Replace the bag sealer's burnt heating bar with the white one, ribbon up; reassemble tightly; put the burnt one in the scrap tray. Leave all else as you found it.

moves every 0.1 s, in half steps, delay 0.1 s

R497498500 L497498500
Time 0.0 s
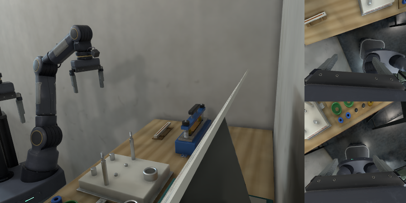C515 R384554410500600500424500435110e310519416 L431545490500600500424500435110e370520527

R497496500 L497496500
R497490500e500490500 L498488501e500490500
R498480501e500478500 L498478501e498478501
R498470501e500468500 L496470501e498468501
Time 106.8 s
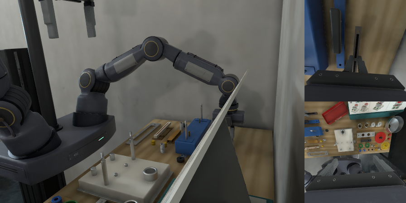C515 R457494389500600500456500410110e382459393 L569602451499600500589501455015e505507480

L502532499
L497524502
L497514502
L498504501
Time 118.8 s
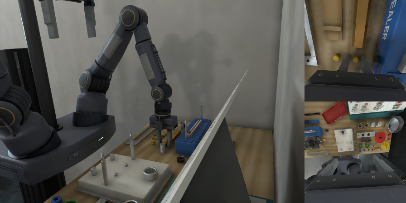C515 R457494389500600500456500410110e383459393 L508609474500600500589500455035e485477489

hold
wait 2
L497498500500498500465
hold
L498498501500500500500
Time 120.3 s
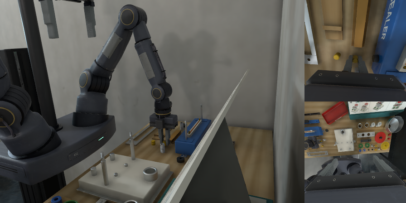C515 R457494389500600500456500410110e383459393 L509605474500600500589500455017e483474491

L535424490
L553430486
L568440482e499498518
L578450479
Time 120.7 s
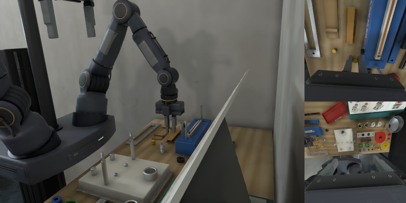C515 R457494389500600500456500410110e383459393 L517591471500600500589500455017e478470495

L575468479
L562490481
L543506486
L516514495
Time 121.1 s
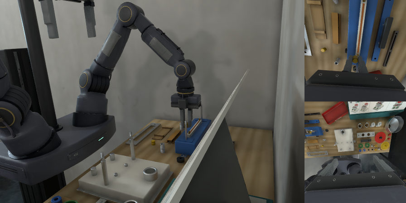C515 R457494389500600500456500410110e383459393 L533586467500600500589500455017e482473495

L502512499
hold
hold
L498500501
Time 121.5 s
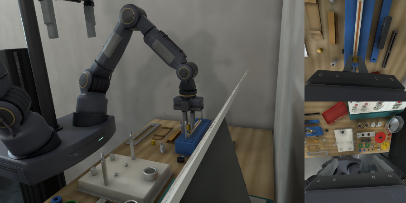C515 R457494389500600500456500410110e383459393 L534588466500600500589500455017e484475493

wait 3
L498502501
L498508501
L498514501
L498518501
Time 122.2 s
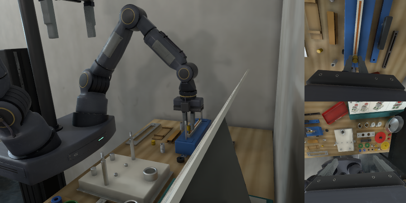C515 R457494389500600500456500410110e383459393 L534590466500600500589500455017e485476493

L498520501
L498522501
L498522501
L498528501
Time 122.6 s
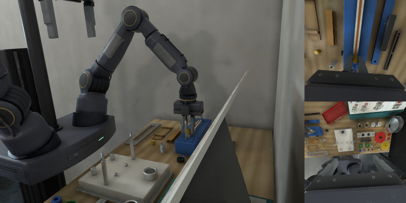C515 R457494389500600500456500410110e383459393 L534593466500600500589500455017e486477492

L498530501
hold
hold
hold
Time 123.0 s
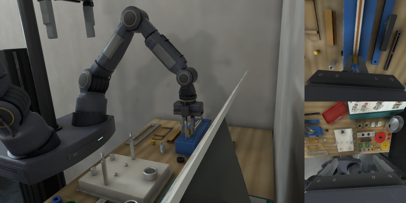C515 R457494389500600500456500410110e383459393 L534593466500600500589500455017e487478492

L498510501
L498496501
L498494501
hold
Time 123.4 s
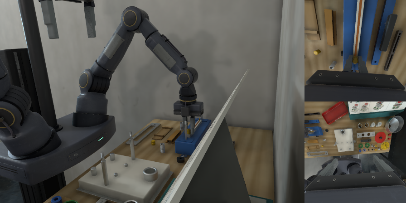C515 R457494389500600500456500410110e383459393 L534593466500600500589500455017e486477492

hold
hold
hold
L498498501
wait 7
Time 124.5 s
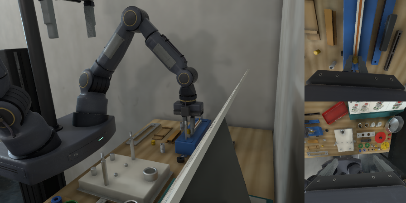C515 R457494389500600500456500410110e383459393 L534593466500600500589500455017e486477492

L498498501500500500517
hold
hold
hold
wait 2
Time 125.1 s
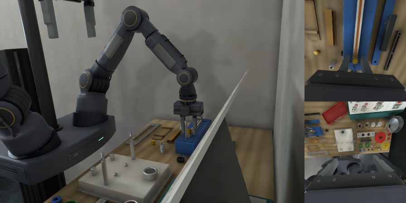C515 R457494389500600500456500410110e383459393 L534593467500600500589500455034e486477492

L497494500
L498474501
L492456503
L469462512
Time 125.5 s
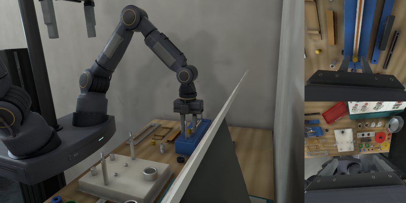C515 R457494389500600500456500410110e383459393 L533588467500600500589500455034e484475494

L442482520
L423500528
L414514533
L409522534
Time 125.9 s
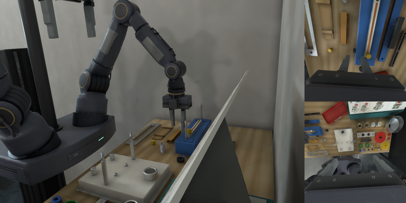C515 R457494389500600500456500410110e383459393 L521587471500600500589500455034e478470497

L411526533
L415530532
L421534529
L441532522
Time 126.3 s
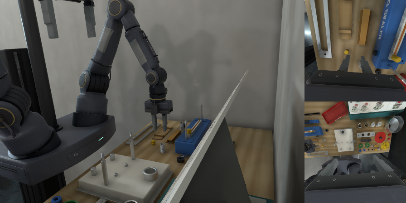C515 R457494389500600500456500410110e383459393 L500594479500600500589500455034e471466500

L463528514
L483516508
hold
L498498501
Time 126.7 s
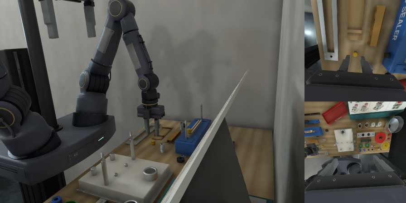C515 R457494389500600500456500410110e383459393 L496598481500600500589500455034e473467498

hold
hold
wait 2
L497528500
L499552498
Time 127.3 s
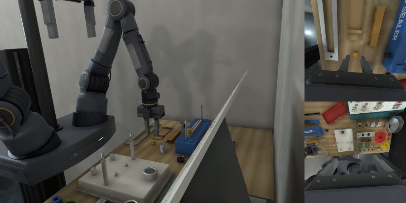C515 R457494389500600500456500410110e383459393 L496598481500600500589500455034e473466498

L500554500
L498538501
L497520502
L498506501
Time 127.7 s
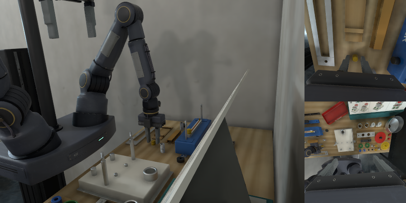C515 R457494389500600500456500410110e383459393 L496609481500600500589500455034e481474491

hold
hold
hold
L498498501500500500466
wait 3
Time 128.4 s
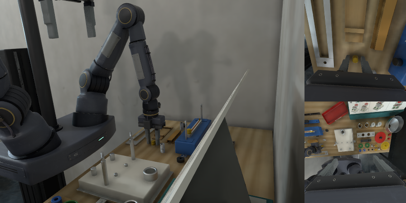C515 R457494389500600500456500410110e383459393 L495610481500600500589500455034e482474490

hold
hold
hold
hold
L500492500
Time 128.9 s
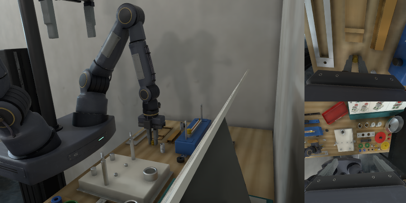C515 R457494389500600500456500410110e383459393 L495610481500600500589500455017e482474490

L500478500
L513464507
L539454517
L565452527
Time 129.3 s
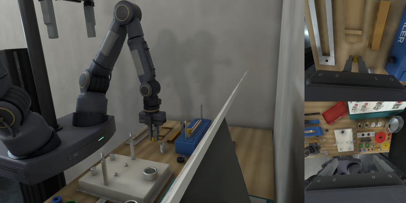C515 R457494389500600500456500410110e383459393 L498604482500600500589500455017e479471493

L580456533
L588460537e507502551
L594460538
L594464538
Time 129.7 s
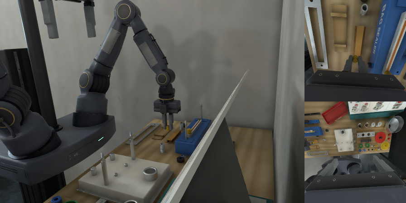C515 R457494389500600500456500410110e383459393 L516595489500600500589500455017e478469505

L593466536
L594470538
L595472536
L589480534
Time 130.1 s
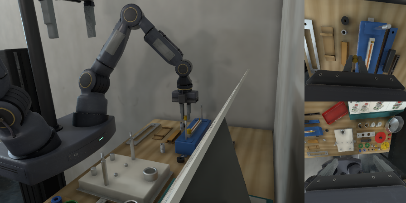C515 R457494389500600500456500410110e383459393 L540587498499600500589501455017e485474511

L578492530
L553504522
L520512509
L501510502
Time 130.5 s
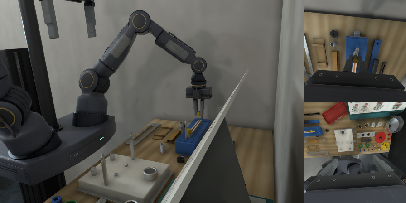C515 R457494389500600500456500410110e383459393 L552588502499600500589500455017e491480511

L497504500
hold
hold
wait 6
L497504500
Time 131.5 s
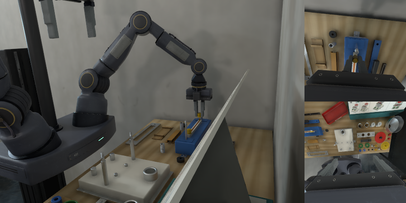C515 R457494389500600500456500410110e383459393 L552588502500600500589500455017e491480511

L497508500
L497514500
L499518498
L499520498
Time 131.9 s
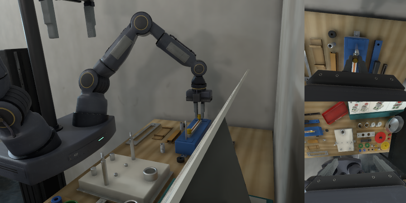C515 R457494389500600500456500410110e383459393 L551591502500600500589500455017e493481510

L497522500
L497522500
L497530500
hold
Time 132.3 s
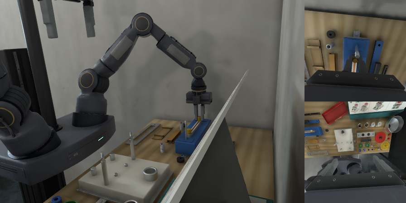C515 R456494389500600500456500410110e383459393 L551593502500600500589500455017e494482510

L497530500
L497528500
hold
L497524500
L497510500
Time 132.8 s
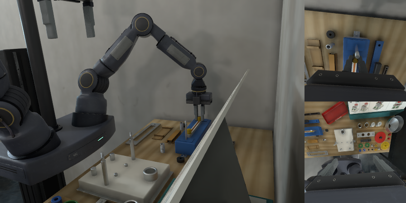C515 R456494389500600500456500410110e383459393 L551593502500600500589500455017e494482510

L497496500
L497494500
hold
hold
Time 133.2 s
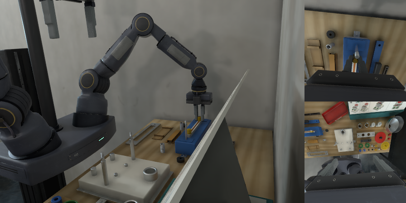C515 R457494389500600500456500410110e383460393 L551593502500600500589500455017e493482510

hold
hold
L497498500
hold
L497498500500500500500
hold
L497498500500500500517
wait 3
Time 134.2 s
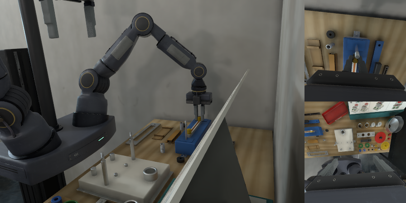C515 R457494389500600500456500410110e383459393 L551593502500600500589500455017e493482510

hold
hold
L498490501
L498470501
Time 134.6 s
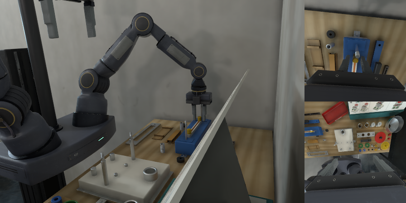C515 R457494389500600500456500410110e383459393 L551592502500600500589500455034e493482510

L488458497500500500504
L460468491
L431486484
L411508481
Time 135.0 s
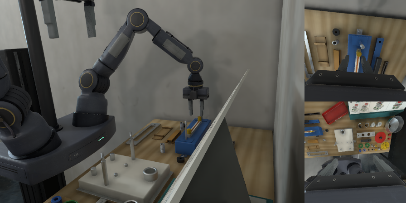C515 R457494389500600500456500410110e383459393 L544586500500600500589500455038e486475511

L403524480
L403536480
L415540483
L442540488
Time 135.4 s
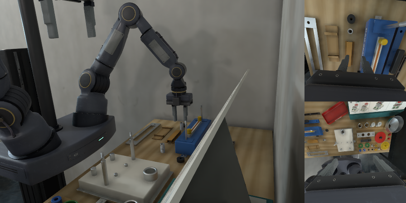C515 R457494389500600500456500410110e383459393 L524593496500600500589500455038e481471510

L467532493
L488516497
hold
hold
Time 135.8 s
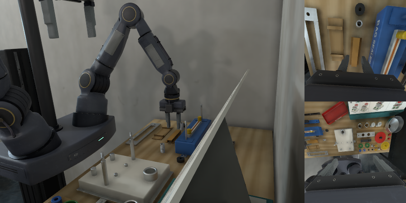C515 R457494389500600500456500410110e383459393 L520598495500600500589500455038e482472508

hold
hold
L498526501
L498552501
L498554501
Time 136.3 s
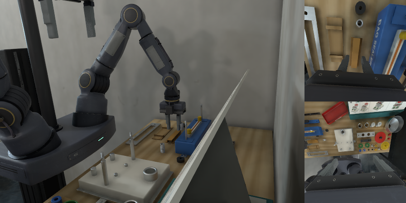C515 R457494389500600500456500410110e383459393 L520603495500600500589500455038e486475506

L497540500
L497518500
hold
hold
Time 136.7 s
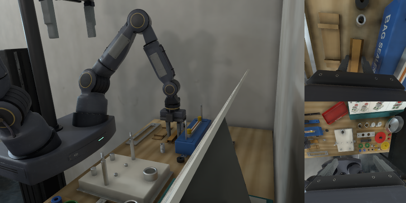C515 R457494389500600500456500410110e383459393 L520609495500600500589500455038e490479505

hold
hold
L500500500500500500482
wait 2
L497498500
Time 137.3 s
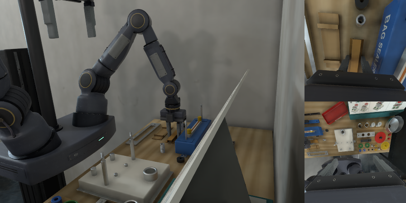C515 R457494389500600500456500410110e383459393 L520609495500600500589500455028e490479505

hold
L498498501500500500495
L498490501
L498476501
L503456498
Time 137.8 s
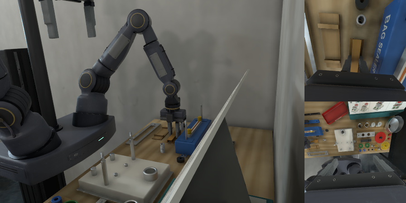C515 R457494389500600500456500410110e383459393 L520609495500600500589500455023e490478505

L512436493
L527428486
L545430477
L560444470
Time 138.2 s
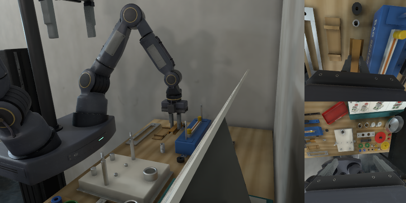C515 R457494389500600500456500410110e383459393 L523596494500600500589500455023e482472507

L571456464
L567476465e526520487
L554498472e532526485
L538512483499500498500
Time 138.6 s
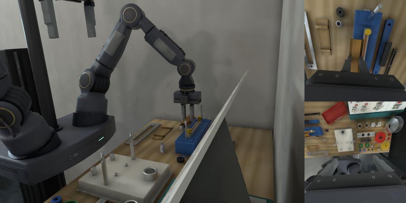C515 R457494389500600500456500410110e383459393 L539587486500600500589501455023e486475504

L515516493
L502512499
hold
L497500500
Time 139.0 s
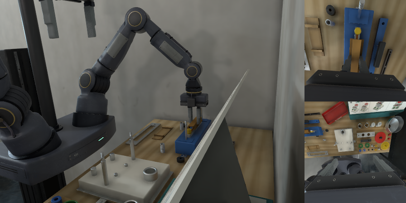C515 R457494389500600500456500410110e383459393 L543590484500600500589500455023e488477503

hold
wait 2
L498504501
L498508501
L498512501
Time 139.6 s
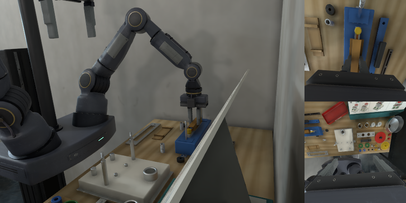C515 R457494389500600500456500410110e383459393 L542591484500600500589500455023e489478502

L497514500
L497516500
L498516501
hold
